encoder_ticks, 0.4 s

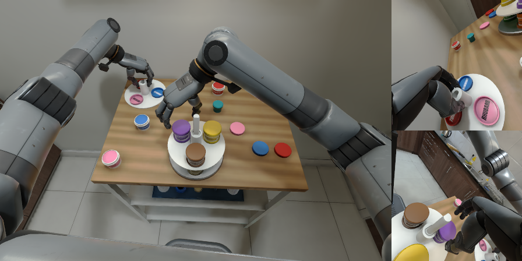R joints 54 28 -45 105 89 -83 -43, 459 81 163, 2 4 -100, -45 89 2, 66, tips 16 6 123, 27 89 125, 6 87 124, -13 42 61. L joints 61 36 -36 35 92 -73 -71, 711 283 55, 1 0 -100, -38 92 0, 23, tips 16 -26 123, 25 -68 125, 6 -64 124, -14 -43 56. Torso joints 696. Base. Head 5 55. Camera 121 7 590, 57 5 -82, 9 -100 0
2663,2370,1531,3244,3059,1107,1562,66,16,6,123,27,89,125,6,87,124,-13,42,61,2742,2458,1633,2448,3095,1220,1242,23,16,-26,123,25,-68,125,6,-64,124,-14,-43,56,696,0,0,2048,2110,2674

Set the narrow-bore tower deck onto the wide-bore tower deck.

2667,2417,1557,3270,3011,1151,1723,63,17,7,123,27,86,125,6,87,124,-13,41,66,2739,2466,1634,2465,3094,1216,1253,8,20,-55,113,24,-52,119,6,-51,119,-13,-42,56,696,0,0,2048,2108,2673
